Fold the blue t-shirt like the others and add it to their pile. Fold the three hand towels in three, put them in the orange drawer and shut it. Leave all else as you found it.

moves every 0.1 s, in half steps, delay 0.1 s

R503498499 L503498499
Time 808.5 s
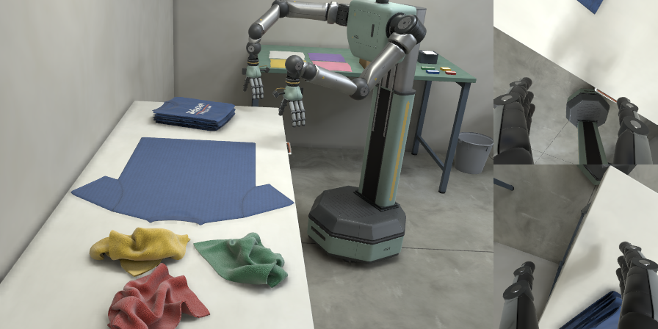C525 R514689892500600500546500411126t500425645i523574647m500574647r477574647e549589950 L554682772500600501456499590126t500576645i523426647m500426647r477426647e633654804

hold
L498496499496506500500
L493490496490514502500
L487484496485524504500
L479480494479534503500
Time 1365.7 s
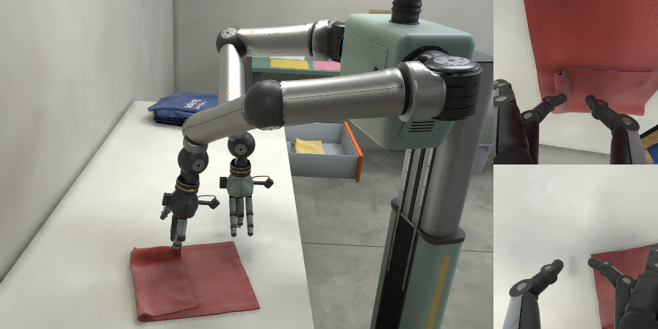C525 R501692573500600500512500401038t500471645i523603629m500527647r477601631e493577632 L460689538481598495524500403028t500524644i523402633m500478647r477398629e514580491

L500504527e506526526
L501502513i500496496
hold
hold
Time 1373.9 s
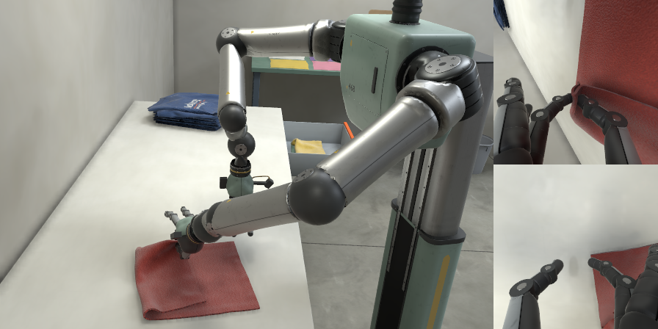C525 R501692573500600500512500401038t500471645i523603629m500527647r477601631e493577632 L462693540462563568516577438001t500510645i523413641m500491649r477422645e535605445

hold
L501498502
L503500505
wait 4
L502498500502504500500
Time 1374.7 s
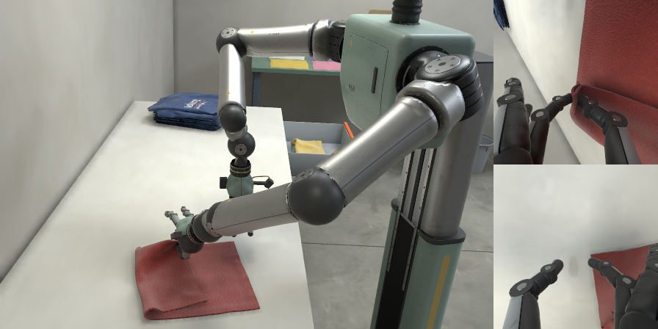C525 R501692573500600500512500401038t500471645i523603629m500527647r477601631e493577632 L462693541462563568516577438001t500510645i523413641m500491649r477422645e535606445

L502498500502510500500
L500500502502516500500
L499502504504522499500
L501502504504526499500
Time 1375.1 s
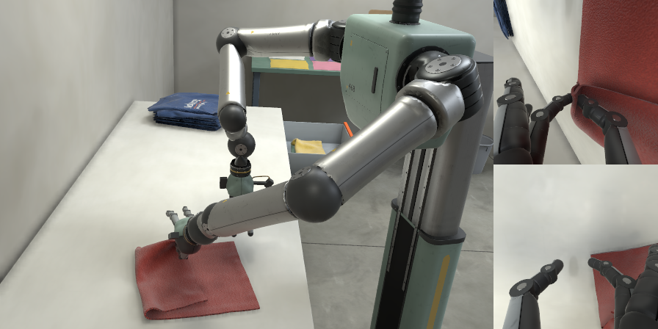C525 R501692573500600500512500401038t500471645i523603629m500527647r477601631e493577632 L462693542468562572510578438001t500510645i523413641m500490649r477422645e533605447

L501502504504526499500
L501502506506526499500
L501502506506526499500
L501502504504524501500
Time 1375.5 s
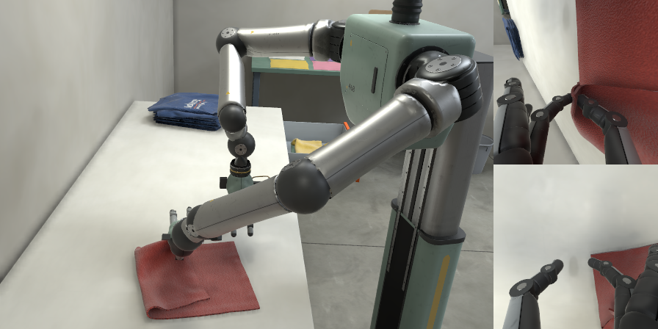C525 R501692573500600500512500401038t500471645i523603629m500527647r477601631e493577632 L462694543483559579498580440001t500509645i523413641m500490649r477422645e530604453

L501502504504526501500
L501502504504526499500
L501500506504522499500
L501500504504518501500
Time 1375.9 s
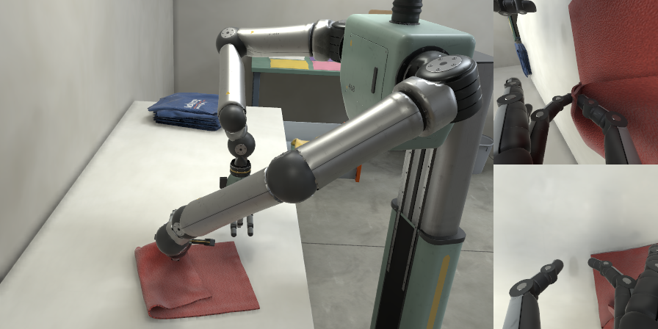C525 R501692573500600500512500401038t500471645i523603629m500527647r477601631e493577632 L462695544499556583487582444001t500509645i523413641m500491649r477422645e526605463

L501500502502514500500
hold
L504498501
hold
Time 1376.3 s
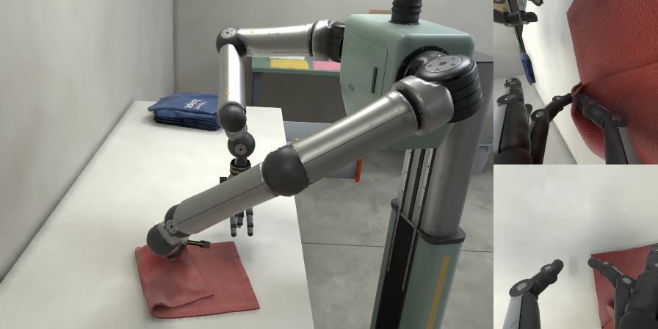C525 R501692573500600500512500401038t500471645i523603629m500527647r477601631e493577632 L462696545506555583483583447001t500509645i523413641m500491649r477422645e524606472

hold
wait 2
L504496499
L505496497
hold
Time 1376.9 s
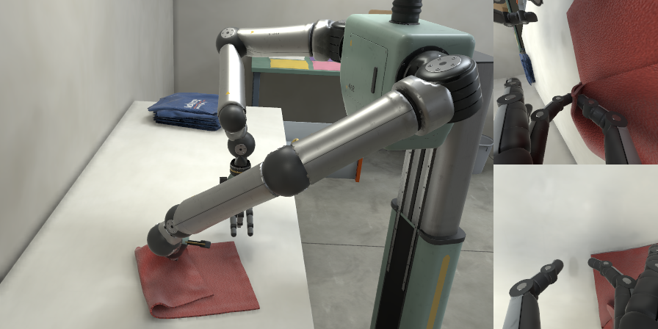C525 R501692573500600500512500401038t500471645i523603629m500527647r477601631e493577632 L462696545505555583483583447001t500509645i523413641m500491649r477422645e524606471

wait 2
L504496501t500477487i500497498m500539473r500498499
L503494503t500493495i500492494m500519488r500489494
L504492501t500512500i500487490m500493497r500480488
L506492501t500519501m500483498
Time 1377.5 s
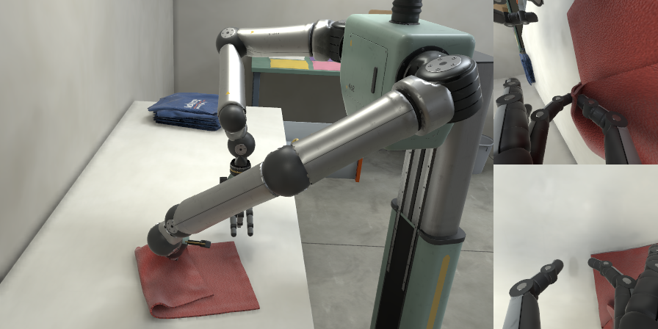C525 R501692573500600500512500401038t500471645i523603629m500527647r477601631e493577632 L462695545505555583483583447002t500510644i523411640m500490649r477420644e524605471

Lt500521501i500490492m500481498r500487491
L504494501i500493494m500484500r500492494
Lt500507500i500496496m500494500r500494495
Lt500501500i500497497
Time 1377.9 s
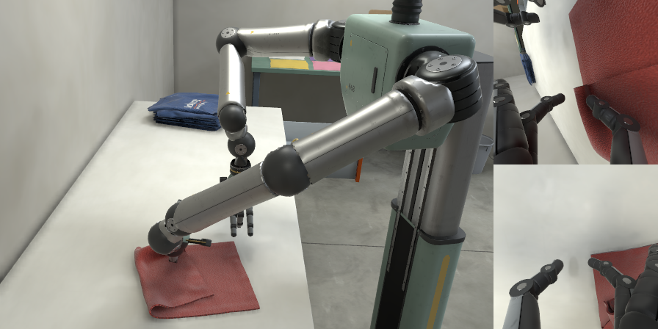C525 R501692573500600500512500401038t500471645i523603629m500527647r477601631e493577632 L462694546505555583483583447039t500529645i523400631m500472646r477400631e524605470

hold
Li500497498
Lm500501500
L501492496500500502500i500497497
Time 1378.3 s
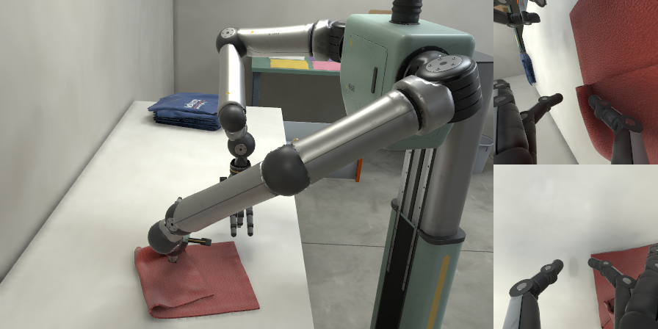C525 R501692573500600500512500401038t500471645i523603629m500527647r477601631e493577632 L462694546505555583483583447039t500529645i523400632m500472646r477398629e524605470

L500486492498498501500
R502498499 L499478485496496501500
L500474482493496503500
L500472473491494504500
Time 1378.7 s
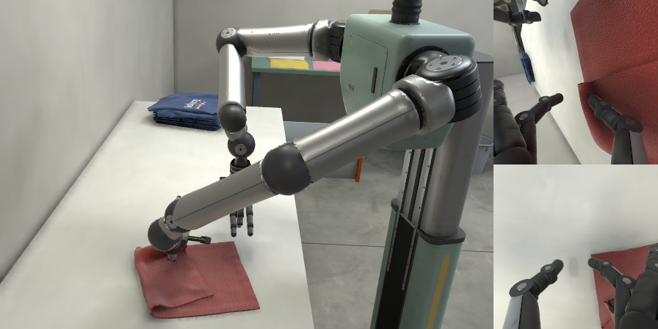C525 R501692573500600500512500401038t500471645i523603629m500527647r477601631e493577632 L462692544504556583483582445038t500529645i523398629m500473646r477398629e524602466

L505472470489492504500e498460454
L514476466484492500500
L521480464480492499500
L530484460475492500500
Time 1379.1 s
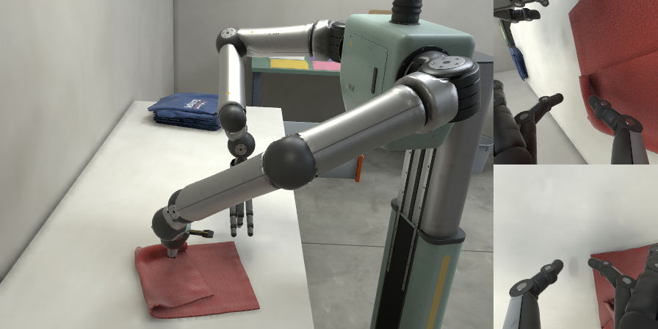C525 R501692573500600500512500401038t500471645i523603629m500527647r477601631e493577632 L462687538498564577485576437038t500529645i523397629m500473646r477398629e524593455

L539486458471490500500
L543486455472490498500
L548488452472492498500
R501500496 L550492452472492498500
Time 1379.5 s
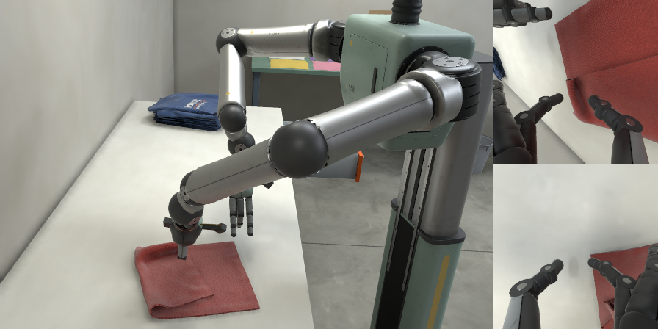C525 R501692573500600500512500401038t500471645i523603629m500527647r477601631e493577632 L469684528493578562490562422038t500529645i523397629m500473646r477398629e526583445

R498500491 L552492454472492498500
R497502485 L551494456472492498500e500460490
R496502481 L550496460472492498500e499464496
R495504476 L549500466474492496500
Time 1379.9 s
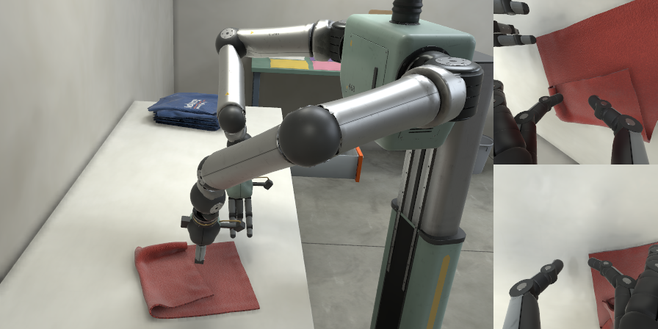C525 R501693571500600500512500401038t500471645i523603629m500527647r477601631e492577630 L480683518491589544496544410038t500529645i523397629m500473646r477398629e528574439

R493504476 L548504468477492493500
R493504476 L548510470479494493500
R495502476 L549514472479494493500
R495504476500498500500 L553520473479494491500
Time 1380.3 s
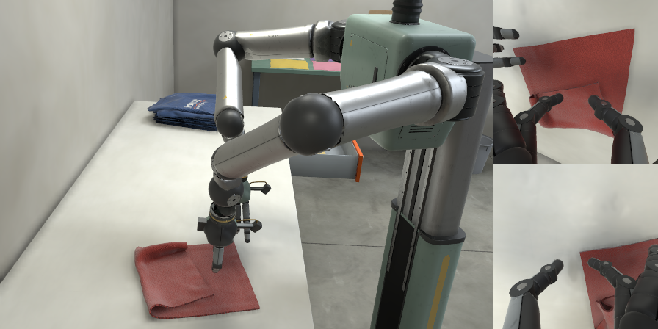C525 R499694565500600500512500401038t500471645i523603629m500527647r477601631e490579624 L491685509493596525504526403038t500529645i523397629m500473646r477398629e528570439

R495504476 L555524476479494491500e496520507
R495504476 L552526479479494493500e496530509
R495502476 L547526482481494494500e489522520
R493502478 L542524487485494494500
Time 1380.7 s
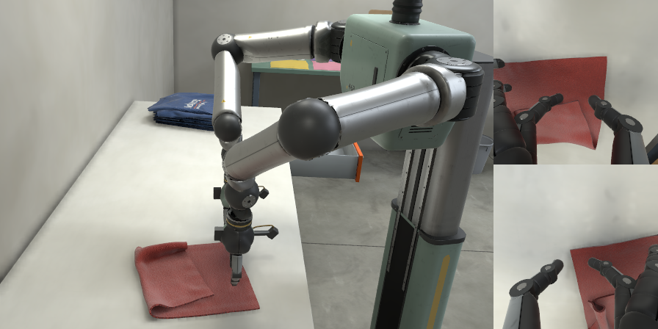C525 R498695561500600500513500401038t500471645i523603629m500527647r477601631e489580620 L501690504497599512509512401038t500529645i523397629m500473646r477398629e527573440

R494504480 L535520490486496497500
R497504485 L528516492488496497500
R498500489 L519512496492498498500
L511506498
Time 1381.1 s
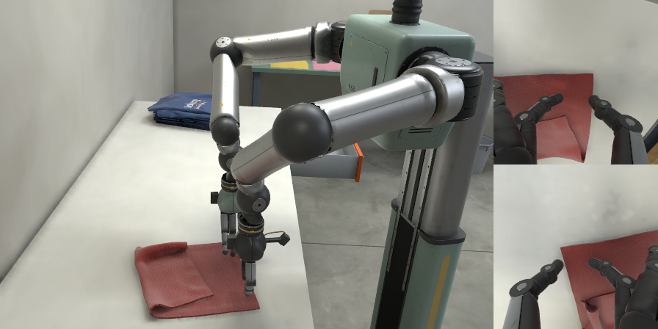C525 R496696556500600500513500401038t500471645i523603629m500527647r477601631e489581616 L508695501499600502512502401038t500529645i523397629m500473646r477398629e525576444

hold
hold
L502498500
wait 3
L501500502
hold
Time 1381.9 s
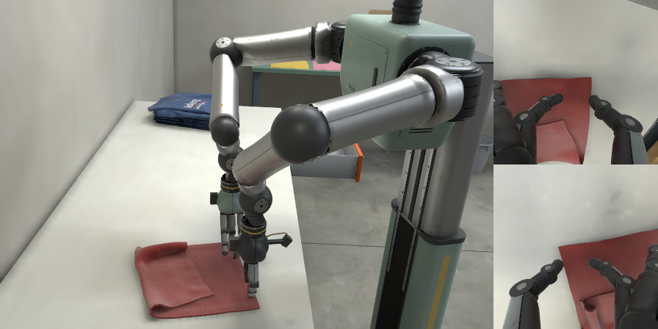C525 R496696556500600500513500401038t500471645i523603629m500527647r477601631e489581616 L509696501500600500513500401038t500529645i523397629m500473646r477398629e525576444

hold
hold
R504504499 L504502501
R507508497 L507508504
R509514496 L509514506
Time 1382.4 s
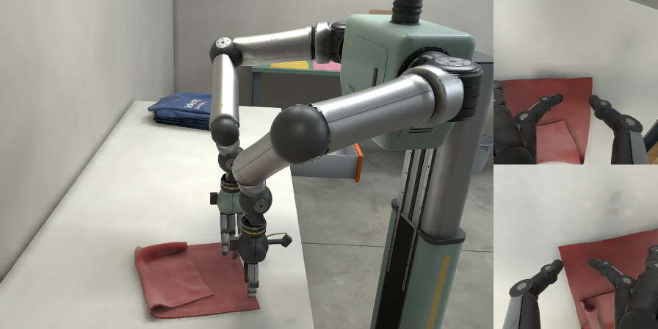C525 R496696556500600500513500401038t500471645i523603629m500527647r477601631e489582616 L509696501500600500513500401038t500529645i523397629m500473646r477398629e525577445

R509518496 L511518507
R507520497 L509520506
R505518497 L507520504
R504518499 L504520501
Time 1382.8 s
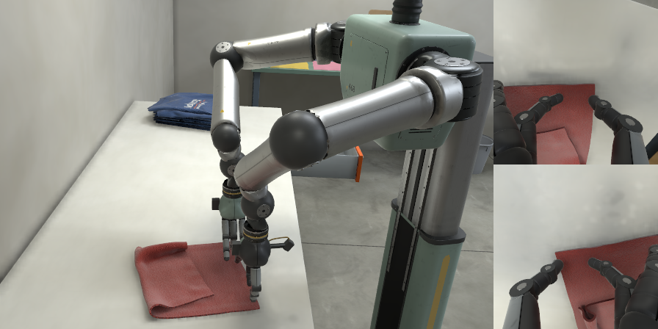C525 R497700555500600500513500401038t500471645i523603629m500527647r477601631e489585614 L511700502500600500513500401038t500529645i523397629m500473646r477398629e525580446

R504520501 L502520500
R502516500 L502516500
R500510500 L502512500
R500510502
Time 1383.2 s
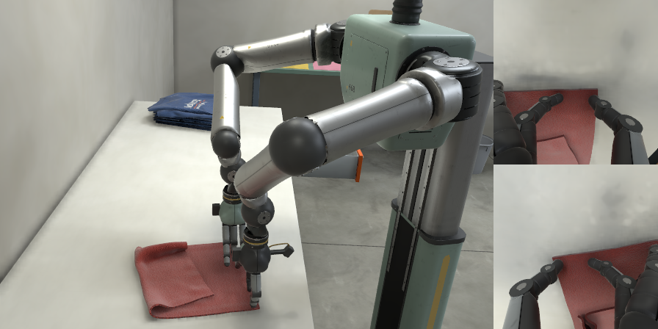C525 R497704555500600500513500401037t500471645i523603629m500526646r477601631e490587613 L511704503500600500513500401038t500529645i523397629m500473646r477398629e525583447

Rm500501501 Lm500500501
R501508502500500500500 Le502508499
hold
hold
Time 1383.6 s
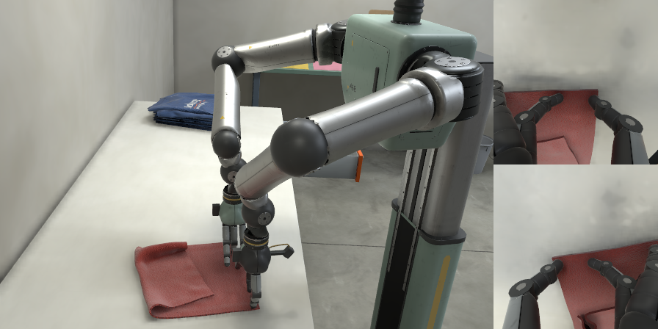C525 R498704555500600500513500401038t500471645i523603629m500526646r477601631e490587613 L511705503499600500512500401038t500529645i523397629m500473646r477398629e525584447

R502508500t500502500m500500501r500502498 L502504500t500498500m500501501
R502508499t500505500m500497501e498498489 L501504502t500495500m500504500
Rm500497501e498498489 Lm500504500
R502508499t500505500m500497501 L501504502t500495500m500504500
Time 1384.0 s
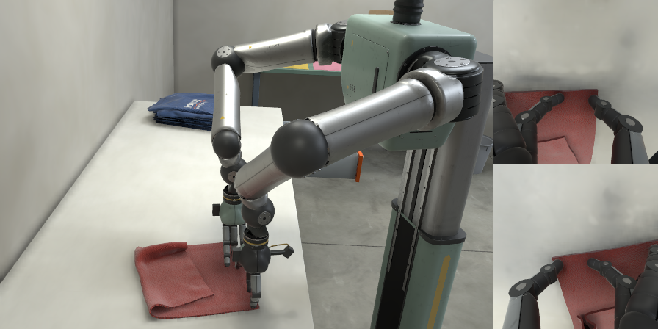C525 R498704554500600500513500401035t500472645i523603629m500525646r477600631e489586612 L511705503499600500512500401034t500527645i523397629m500476646r477398629e525584447

R502508499t500505500m500497501 L501504502t500495500m500504500
R502508499t500505500m500496501 L501504504t500495500m500504500
R502508499t500505500 Lt500495500m500504500
R502508499t500505500m500496501 L501504502t500495500m500504501
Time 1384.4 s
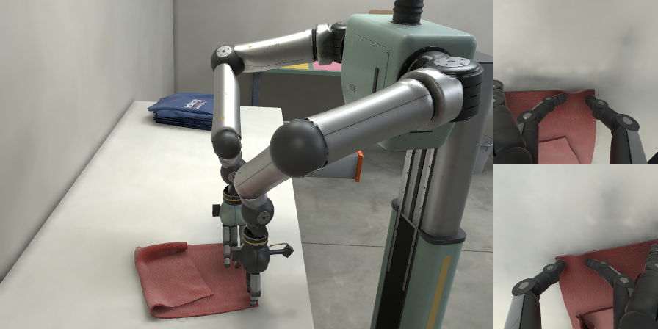C525 R498704553500600500513500401028t500476645i523603629m500522646r477600632e489586611 L511705504500600500513500401027t500523645i523397629m500479646r477398629e525584448

R502508499t500505500m500496501 L501504504t500495500
R502508499 L501504504m500504500
R504508499t500504500m500496500 Lt500496500m500505500
R504508499t500504500m500496500 L501504502t500496500
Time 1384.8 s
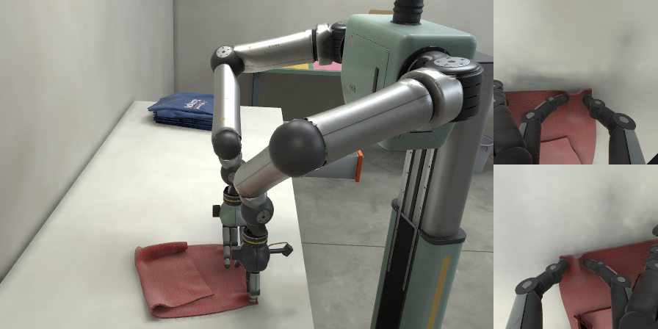C525 R498704552500600500513500401020t500481645i523603629m500518646r477600632e489587611 L511705504500600500513500401019t500519645i523397629m500482646r477398629e524584448

Rt500504500 L501504504t500496500m500504500
R504508501t500504501m500497501 Lt500496500m500505500
R504508501t500504501m500497501 L501504502t500496500
Rt500504501m500497501 Lt500496500m500504500
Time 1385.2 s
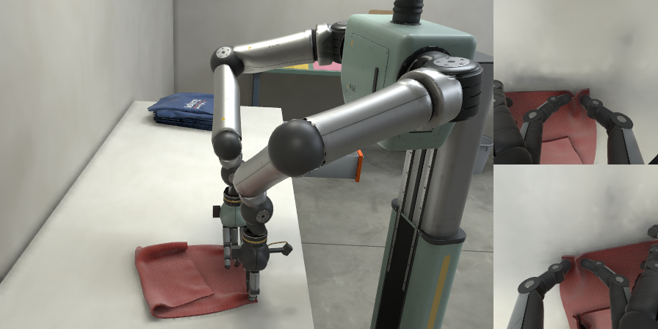C525 R498704552500600500513500401014t500484645i523603629m500515646r477600632e489587610 L511705505500600500513500401012t500515645i523397629m500485646r477398629e524585449

Rt500505500m500496500 Lt500496500m500505500
Rt500505500m500501500 Lt500496500
Rt500505500m500501500 Lt500496500m500500501
Rt500504498i500499501m500493498 Lt500496500m500499500
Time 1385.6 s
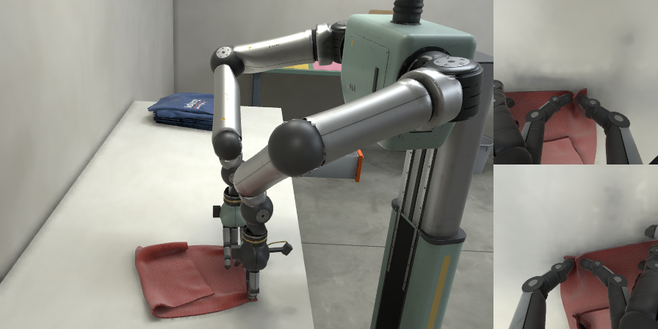C525 R498704552500600500513500401009t500488645i523603629m500514646r477600632e489587610 L511705506500600500513501401006t500512645i523397629m500488647r477398629e524585449

Rt500513493i500495504m500477490r500499500 Lt500496500
Rt500521487i500494505m500465480r500497503 Lt500496500
Rt500523486i500494505m500463477r500494505 Lt500496500
Ri500494505m500465478r500494504 Lt500495500
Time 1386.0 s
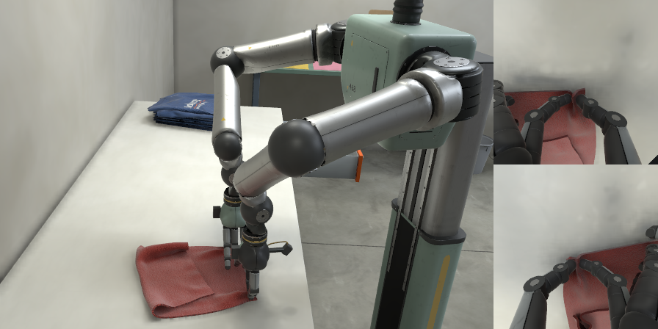C525 R498704552500600500513500401002t500492643i523599632m500512645r477597634e489587610 L511705505500600500513500401005t500509645i523397629m500486647r477398629e524585449

Ri500494505m500465479r500494504 Lt500496498i500501501m500508497r500501501
Ri500493505 L502506500t500486492i500505504m500523489r500503503
Rt500521488i500493504r500493504 Lt500478486i500506505m500536479r500506505
Ri500494504r500493504 Lt500476485i500506505m500539476r500506505
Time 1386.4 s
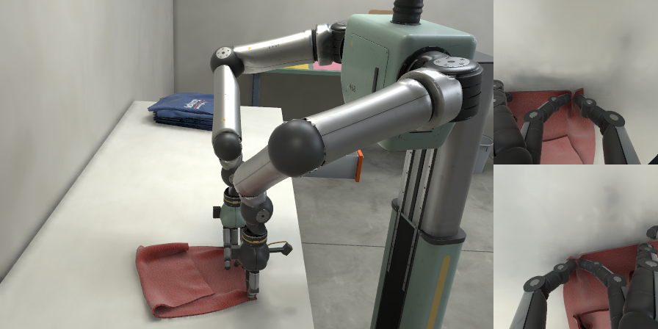C525 R498704552500600500513500401002t500492643i523591638m500512644r477590639e489587610 L511705505500600500513500401002t500506644i523400631m500486646r477399630e524585449

R501504504i500493504r500493504 L502502499i500506505r500506505
R501496504i500493504r500494503 L502494499i500506505r500506505
R501486504i500495503r500495502 L500486498i500507505r500507505
R501472502i500496502r500496502 L500472500i500507504r500507504
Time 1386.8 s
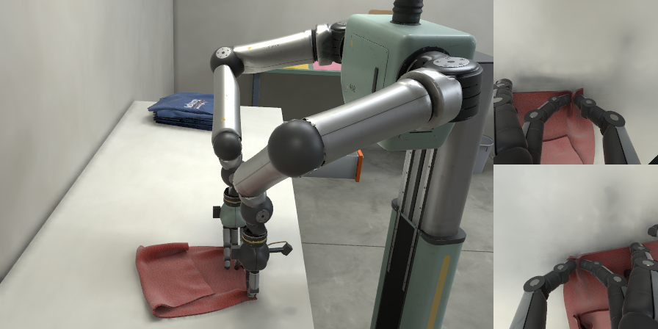C525 R498704552500600500513500401001t500492643i523583643m500511645r477582643e489586611 L511704505500600500513500401001t500506644i523406637m500487645r477406636e524584448

R504460501r500496502 L502460500i500507504r500507504
R504452501 L502450500i500507504r500507504
R504444501i500499500 L502444500i500507504r500507504
R504434501i500499500 L502436500i500507504r500507504
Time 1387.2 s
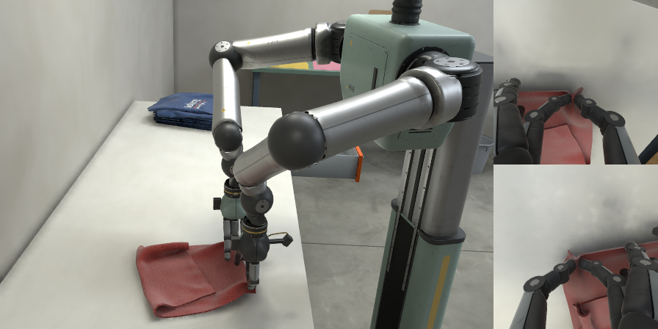C525 R498696552500600500513500401001t500492643i523580644m500511645r477578645e489583612 L510697505500600500513500401001t500506644i523414641m500487645r477413640e524580447

R504428501500502500500i500498500 L502428500r500506503e500452490
R506424501i500498501 L504422501r500505502e499444494
R506428501e497450503 L506426501
R506456501e499466498 L504456501
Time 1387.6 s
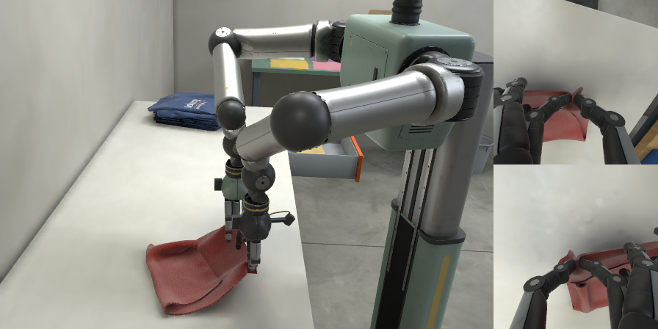C525 R499681552500600499512499401001t500492643i523578645m500511645r477578645e488574616 L510681505499600500512500401001t500506644i523420645m500487645r477421644e524569444

R502482499e499486494 L500484500
Re500506500
L502500500
hold
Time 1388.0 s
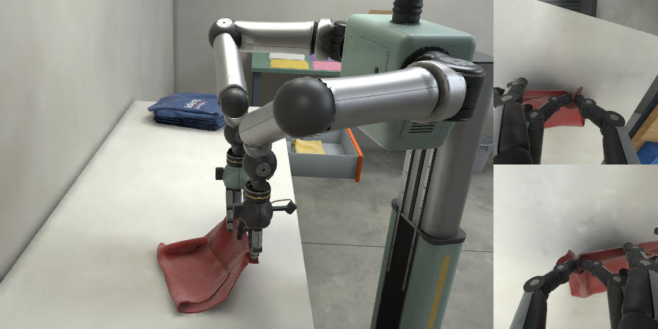C525 R499675552500600500512500401001t500492643i523578645m500511645r477578645e488569616 L511676505500600500513500401001t500506644i523421645m500487645r477423645e525565444

hold
hold
hold
R502500500
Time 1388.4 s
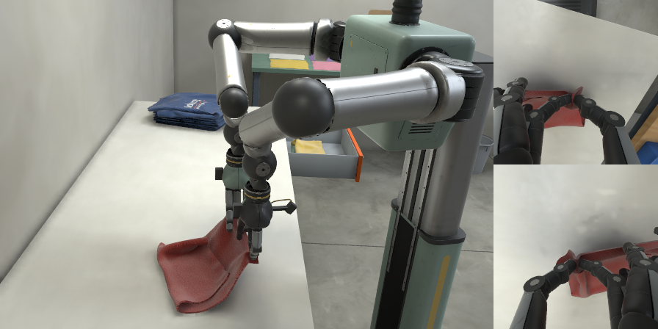C525 R499676552500600500512500401001t500492643i523578645m500511645r477578645e488569616 L511676505500600500513500401001t500506644i523421645m500487645r477423645e525565444

hold
R504482501 L504482501
R506450501 L506450501
R510426502 L510426502
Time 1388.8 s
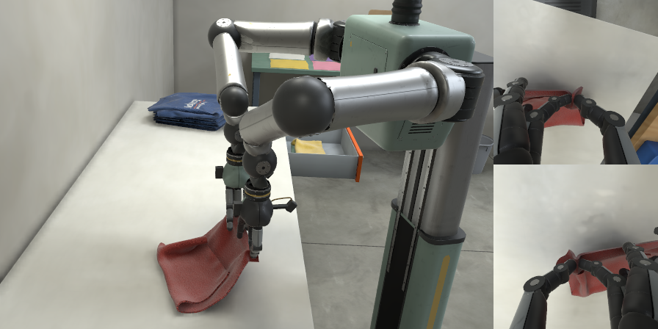C525 R499671553500600500512500401001t500492643i523578645m500511645r477578645e488567617 L511671505500600500512500401001t500506644i523421645m500487645r477423645e525562443

R512420503e504450511 L512420503
R512422503e505434503 L514422501
R512422503e509424498 L512422503
R512422503e514420501 L512424503e515442497
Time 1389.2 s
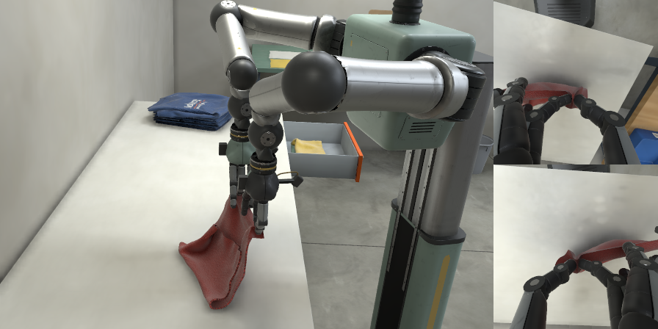C525 R502654553500600500512500401001t500492643i523578645m500511645r477578645e489553619 L513654506500600500512500401001t500506644i523421645m500487645r477423645e528551441

R512420503e520416503 L512422503e518430500
R514422503e521430507 L514422503e522432501
R514420501e520444513 L514420503e525442498
R514422503e521452515 L516422504e526450496
